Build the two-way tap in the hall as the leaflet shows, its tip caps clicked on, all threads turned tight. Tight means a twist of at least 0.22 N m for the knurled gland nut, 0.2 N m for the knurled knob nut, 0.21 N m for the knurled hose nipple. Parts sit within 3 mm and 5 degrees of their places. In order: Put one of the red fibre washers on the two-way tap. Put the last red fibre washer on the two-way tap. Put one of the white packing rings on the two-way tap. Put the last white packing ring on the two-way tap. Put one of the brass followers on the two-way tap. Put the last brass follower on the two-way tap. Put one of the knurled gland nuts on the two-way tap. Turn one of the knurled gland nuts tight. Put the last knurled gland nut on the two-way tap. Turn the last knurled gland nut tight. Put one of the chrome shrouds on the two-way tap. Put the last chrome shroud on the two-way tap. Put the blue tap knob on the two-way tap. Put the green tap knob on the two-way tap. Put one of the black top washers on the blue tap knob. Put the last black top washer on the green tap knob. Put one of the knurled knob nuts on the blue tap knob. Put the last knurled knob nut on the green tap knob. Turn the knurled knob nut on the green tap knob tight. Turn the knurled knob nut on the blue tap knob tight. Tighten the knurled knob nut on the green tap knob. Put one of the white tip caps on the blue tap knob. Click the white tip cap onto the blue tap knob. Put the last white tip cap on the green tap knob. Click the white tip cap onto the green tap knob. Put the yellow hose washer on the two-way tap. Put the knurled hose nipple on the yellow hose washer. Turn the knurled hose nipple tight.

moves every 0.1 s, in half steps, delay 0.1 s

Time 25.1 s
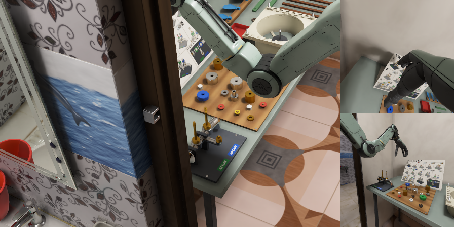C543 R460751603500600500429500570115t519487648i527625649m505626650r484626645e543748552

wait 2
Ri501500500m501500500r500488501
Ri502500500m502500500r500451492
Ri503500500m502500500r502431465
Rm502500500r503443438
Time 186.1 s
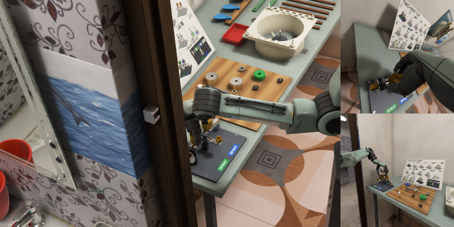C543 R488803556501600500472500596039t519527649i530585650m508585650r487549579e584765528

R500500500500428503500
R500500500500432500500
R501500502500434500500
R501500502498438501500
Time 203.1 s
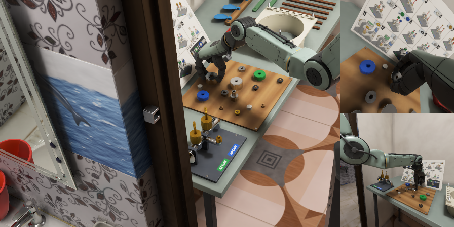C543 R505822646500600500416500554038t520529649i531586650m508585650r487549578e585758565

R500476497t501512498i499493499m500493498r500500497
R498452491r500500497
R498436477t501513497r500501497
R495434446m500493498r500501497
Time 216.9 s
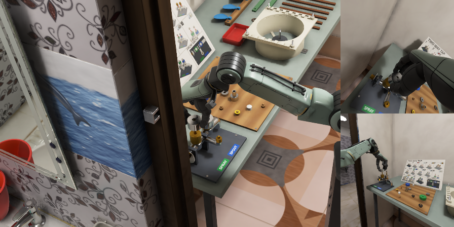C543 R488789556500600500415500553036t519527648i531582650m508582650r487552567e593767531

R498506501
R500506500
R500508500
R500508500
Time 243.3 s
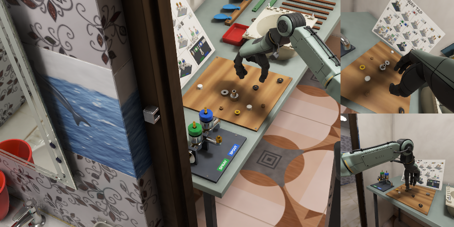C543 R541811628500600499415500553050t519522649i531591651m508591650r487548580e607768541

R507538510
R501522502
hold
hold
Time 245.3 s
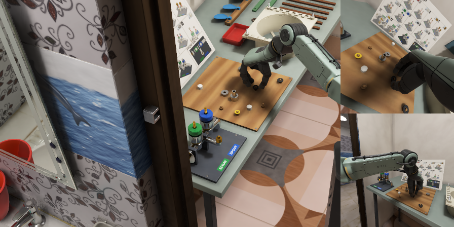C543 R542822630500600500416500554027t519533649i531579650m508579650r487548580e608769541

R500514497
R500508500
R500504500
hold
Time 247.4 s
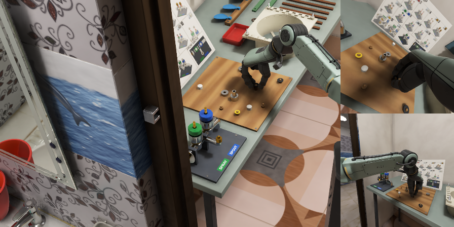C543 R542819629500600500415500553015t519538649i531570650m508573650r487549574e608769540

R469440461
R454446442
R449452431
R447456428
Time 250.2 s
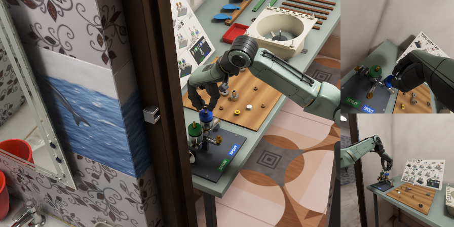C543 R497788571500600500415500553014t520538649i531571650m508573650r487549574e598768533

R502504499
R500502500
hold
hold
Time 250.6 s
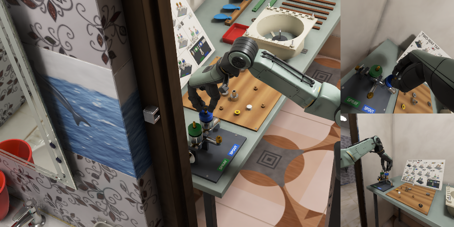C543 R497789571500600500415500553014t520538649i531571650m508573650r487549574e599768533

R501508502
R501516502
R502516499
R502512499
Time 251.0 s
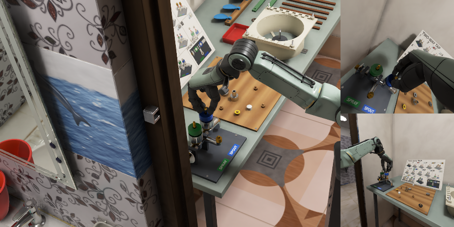C543 R497792571500600500415500553014t520538649i531571650m508573650r487549574e600768532

R500508500
hold
hold
Rt501502500
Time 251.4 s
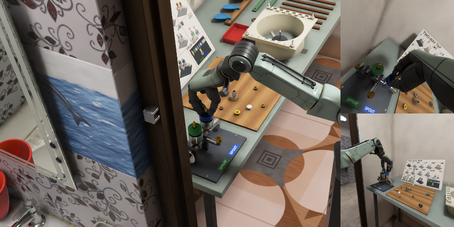C543 R497792571500600500415500553014t520538649i531570650m508573650r487549574e600768532

Rt500501500i500499500m500499500
Rt500500499i500501500m500501500
Rt500499500
Rt500499500i500502500m500502500
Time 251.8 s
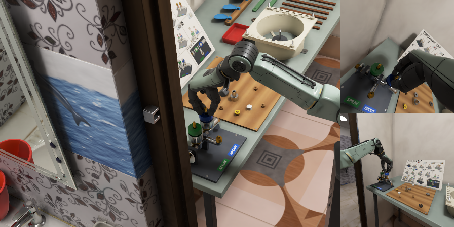C543 R497792571500600500415500553016t520537649i531571650m508574650r487549574e600769532

Rt500499500i500502500
Rt500497500i500504500m500504500
Rt500495500i500509500m500506500r500500502
Rt500497500i500510500m500507500r500499503
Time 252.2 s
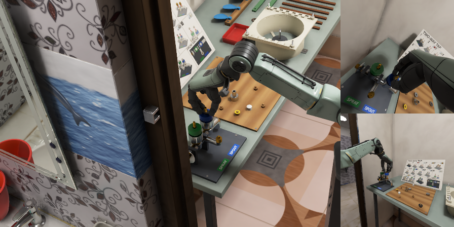C543 R497792571500600500415500553021t520535649i531573649m508576650r487549574e600769532

Ri500509500r500499504
R500496500i500502500
R500480500i500498501r500500502
R504462505m500498500
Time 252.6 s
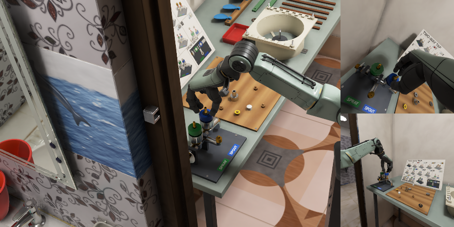C543 R497792571500600500415500553030t520533649i531582650m508582650r487548579e600769532

R524456522i500498500
R546462543
R564486562
R572510571
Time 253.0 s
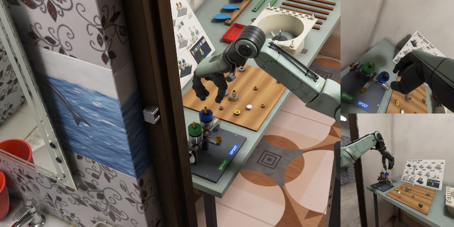C543 R504783578499600500415499553028t520533649i531579650m508580649r487548579e600768534

R575524571
R575530571
R572532571
R571534569
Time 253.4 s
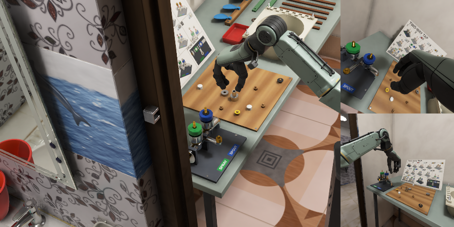C543 R521789594499600500415500553028t520533649i531579650m508580649r487548579e608769532

R574534570502498499500
R574534570
R572534571
R571532569
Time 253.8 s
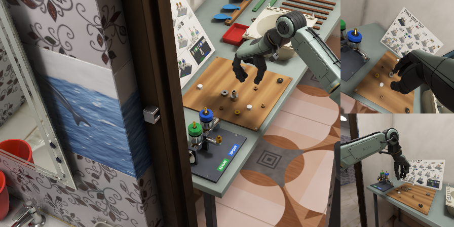C543 R537797610499600500414500552028t520533649i531579650m508580649r487548579e611769531

R571532569
R574534570
R574534570
R569534566502498499500
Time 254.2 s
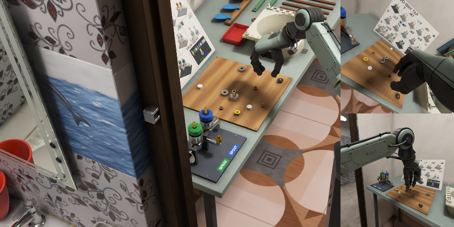C543 R553804625499600500415499552028t520533649i531579650m508580649r487548579e611769535

R555544554
R539550539
R521548519
R508538507
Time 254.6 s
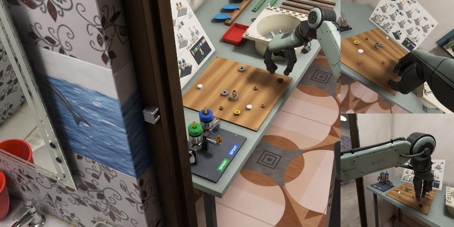C543 R565815636499600500414499551028t520533649i531579650m508580649r487548579e611769542

R501520502
R500506500
hold
hold
R500510500
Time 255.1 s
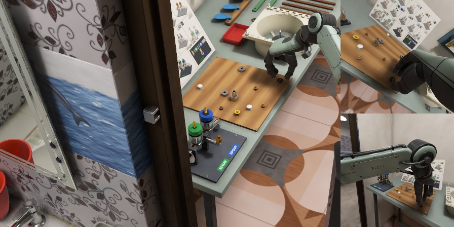C543 R565818637500600500414500551028t520533649i531579650m508580649r487548579e611769541

R500520500
R500524500
R501522502
R501516502
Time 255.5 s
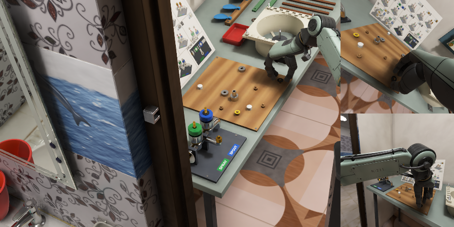C543 R565822637500600500414500551028t520533649i531579650m508580649r487548579e611769541

R500510500
hold
hold
R500502500
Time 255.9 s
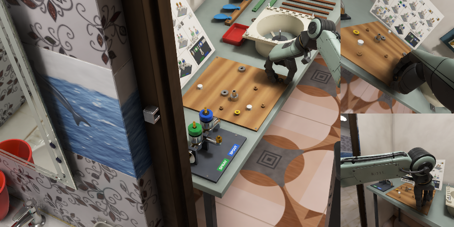C543 R565824637500600500414500551028t519533649i531579650m508580649r487548579e611769541

hold
Rt500503500i500497500m500497500
R500500500t500504500i500495500m500496500
Rt500505500i500495500m500496500
Rt500504500i500495500m500496500
Rt500504500i500495500m500496500
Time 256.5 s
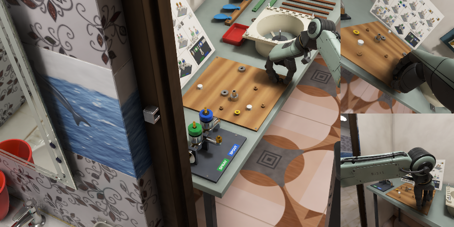C543 R565824637500600500414500551019t520537649i531574650m508576650r487548579e611769541

Rt500505500i500495500m500496500
Rt500500499i499500500m500496500
Rt500503499i499498499m500499500
Rt500505499r500500498
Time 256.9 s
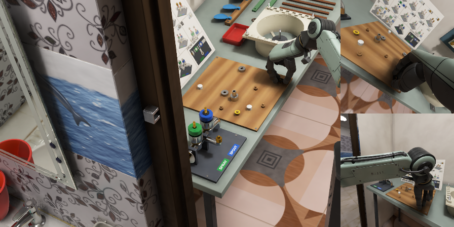C543 R565824637500600500414500551016t519537649i530572650m508572650r487548579e611769541

Rr500500497
R500498500r500500497
R500494500m500499499r500501497
R500484500
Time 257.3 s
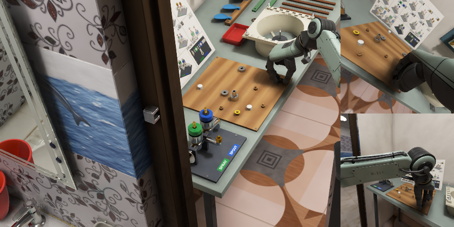C543 R565824637500600500414500551015t519538649i531572650m508573650r487549576e611769541

R500474500
R491460492
R478442477
R458440456
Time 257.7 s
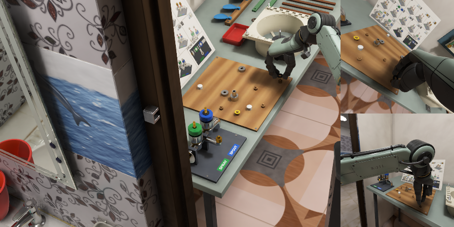C543 R564816635500600501414499551015t519538649i531572650m508573650r487549575e611769541

R439452438
R431464427
R430468425498502501500
R428468426
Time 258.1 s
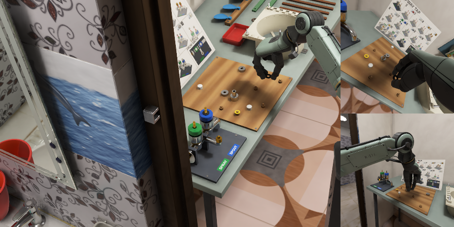C543 R550806621500600501414500552015t519538649i531572650m508573650r487549575e611769534

R428468426
R428468426
R430468425
R430468425
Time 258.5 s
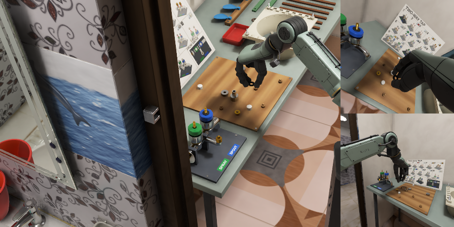C543 R532798603500600501415500552015t519538649i531572650m508573650r487549575e613770529

R428468426498500501500
R428466426
R428466426
R428468426
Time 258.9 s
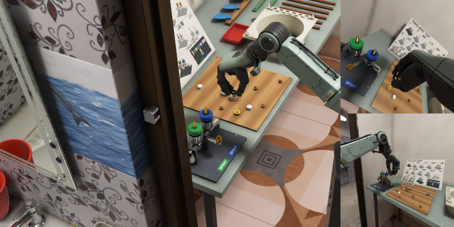C543 R518791588500600501415500552015t519538649i531572650m508573650r487549575e611769530

R428470426498502501500
R428472426
R427476425
R427482425
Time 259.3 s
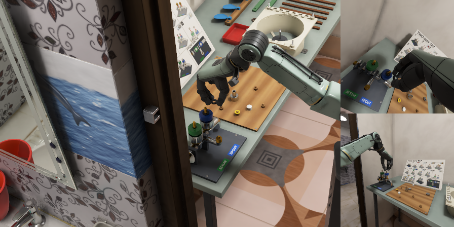C543 R502785571500600501416500554015t519539649i531572650m508573650r487549575e603769532

R431490427
R446506443
R469524468
R488526487
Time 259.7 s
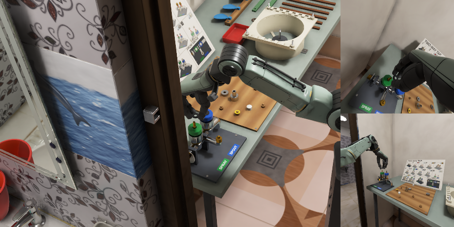C543 R488784557500600500415500553015t519539649i531572650m508573650r487549575e592767531

R499514498
R503504500500500500500
hold
R500500500
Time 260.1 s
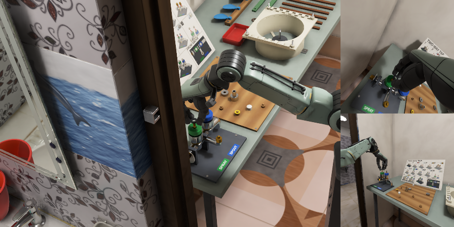C543 R488787556500600500415500553015t519539649i531572650m508573650r487549575e592767531

hold
R502500503
R502502503
Rt502504499
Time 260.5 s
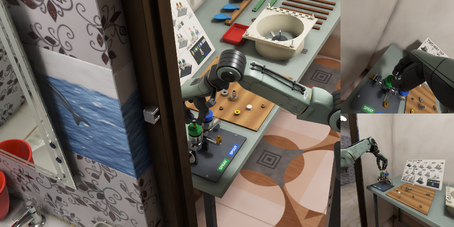C543 R488787556500600500415500553015t519539649i531572650m508573650r487549575e593767531

R500504500
R500504500
R500504500
R500504500
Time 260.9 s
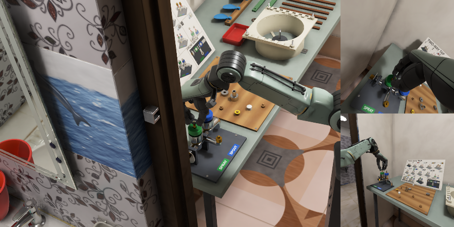C543 R488788556500600500415500553015t520539649i531572650m508573650r487549575e593767531

R500504500
hold
hold
hold
R500508500
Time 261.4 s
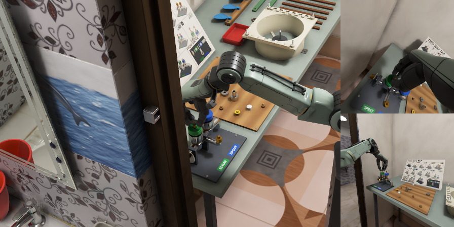C543 R488789556500600500415500553015t520539649i531572650m508573650r487549575e593767531

R500516500
R500516500
R500512500t500503499m500498499
R500508500
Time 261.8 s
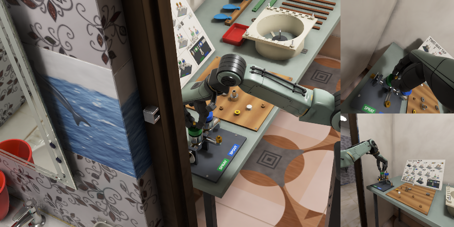C543 R488792556500600500415500553015t520539649i531572650m508573650r487549575e594768531

hold
hold
Rt500502500i500499500m500499500
Rt501500500i500499500m500500501
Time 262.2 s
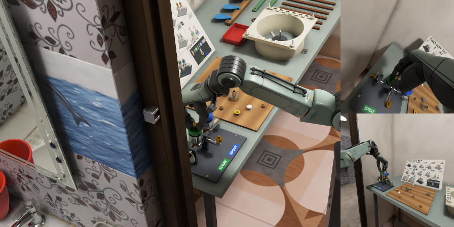C543 R488792556500600500415500553015t520538649i531572650m508572649r487549575e594768531

Rt500499500i500501500m500501500
hold
Rt500499500i500502500m500502500
Rt500499500i500502500m500502500
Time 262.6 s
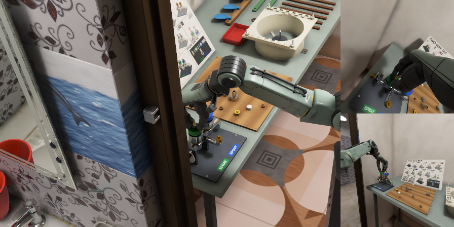C543 R488792556500600500415500553017t520537649i531572650m508573649r487549575e595768531

Rt500495500i500507500m500505500
Rt500496500i500509500r500499502
Ri500508500r500499504
hold
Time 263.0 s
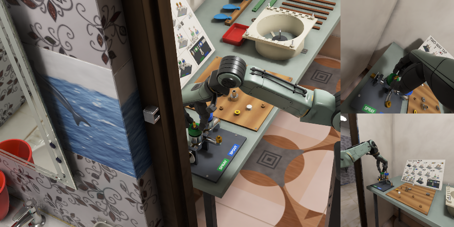C543 R488793556500600500415500553027t520533649i531580650m508578649r487549576e595768531

R500494500t500501500i500499501m500502501r500500503
R500482500
R500470500i500498500
R500460500
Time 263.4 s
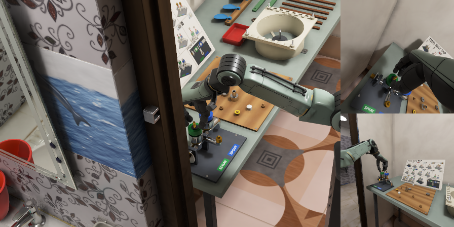C543 R488789556500600500415500553028t520533649i531580650m508580650r487548580e593767531

R500460500
R500468500
R500480500
hold
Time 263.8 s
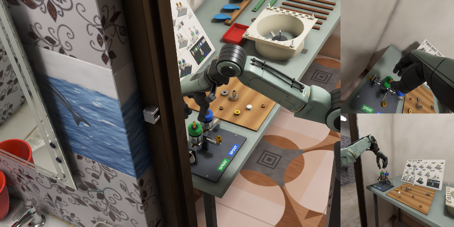C543 R488782556500600500415500553027t520533649i531580650m508580650r487549580e591767531

hold
R500500500
hold
Rt500498500i500502501m500499499
Rt500489502i499513503m499490493
Rt499473502i496529502m498475472
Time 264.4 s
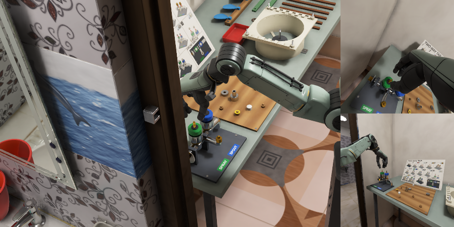C543 R488782556500600500415500553029t520532649i531581651m508579649r487549580e590767531

Rt500462499i495537498m499475454
Rt500466496i491530495m500486454
Rm501498471
Ri495506498m501501488
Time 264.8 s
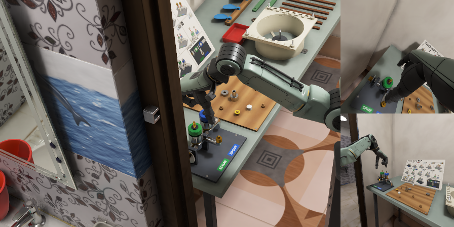C543 R488782556500600500415500553079t519489648i521624649m507552594r487549580e590767531

Rm501501496
hold
Rm500500499
hold
R503498508t500509502i500491502
R508492521t500512502i500487502
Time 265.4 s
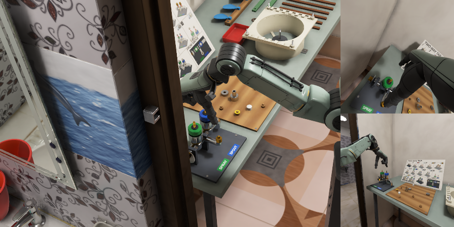C543 R488782556500600500415500553083t519487647i520625648m508553590r487549580e590767532

R520494545t500514501i500486501
R531504572499500498500t500511500i500489500
R539512590498500497500t500509500i500490500
R541518596498500497500t500508499i500490495
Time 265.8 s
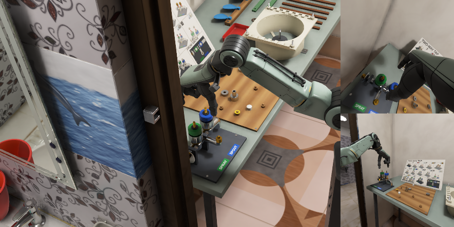C543 R493782569501600500415501553057t519504649i520607650m508553590r487549580e592767535

R541524596498502497500t500509495i500490489
R542530594t501511487i502491484
R541534592499500496500t502510484i502492486
R541534592499500496500t502508486i502491492
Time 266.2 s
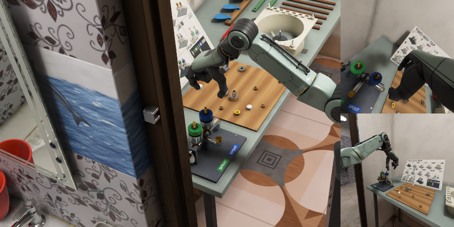C543 R501787587503600497416504554039t520516643i520594638m508553590r487549580e594767538

R539534593499502496500t502508492i501496497
R539536593499502496500t500505496i500497499
R538534591499502496500t500502499i501496500
R539534590
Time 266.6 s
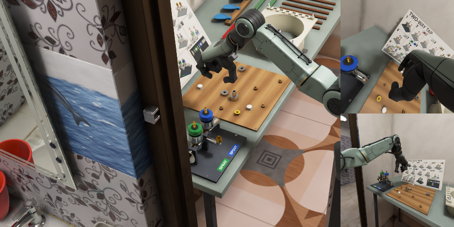C543 R512796611507600495416508554024t522526629i522586630m508553590r487549580e594766547

R541534592500500497500t500502500i500498500
R541536592499500496500t500501500
R539534593499502496500t500504499i500496499m500500499r500500499
R541534592499502496500t500501500i500499500m501500500r500500501
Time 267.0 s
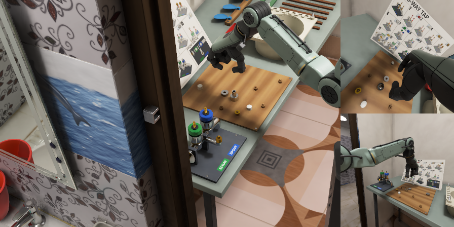C543 R521804631509599493417511554021t522528629i523583630m508553589r487549580e593763557

R539534590t500501500i500499500m500500501r500500501
R541534592500500497500t500501500i500502500m500500501
R535540581
R525548561i500501500r500500499
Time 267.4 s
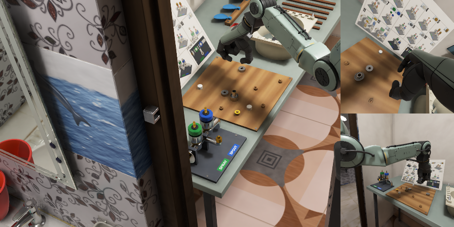C543 R529811649512599492417514554019t522529629i523581630m508553590r487549580e592759567

R517550537502502499500
R506544515
R501530504
hold
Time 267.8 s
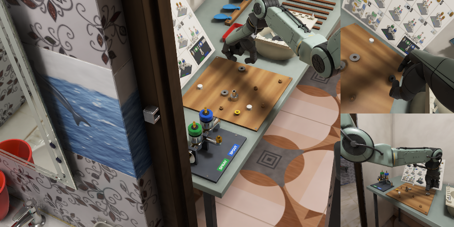C543 R533821659512599492418515555018t522530628i523582630m508553590r487549579e591755574

R500502500
R500500497500500500500
hold
hold
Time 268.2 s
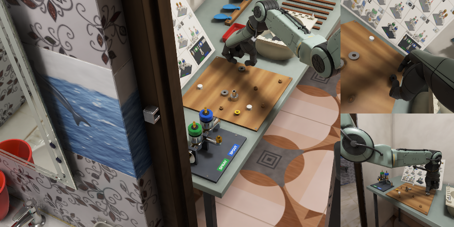C543 R533823659512599492418515555018t522530628i523582630m508553590r487549579e591755574

R500500500
R500502500
R500510500
R500520500
R500524500
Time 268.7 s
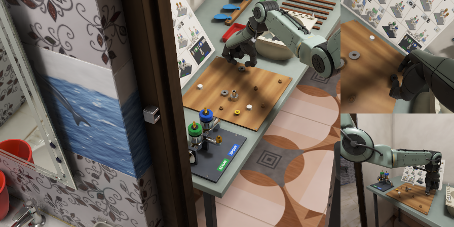C543 R533824659512599492418515555018t522530628i523582630m508553590r487549579e591755574

R500522500
R500516500
R500510500
hold
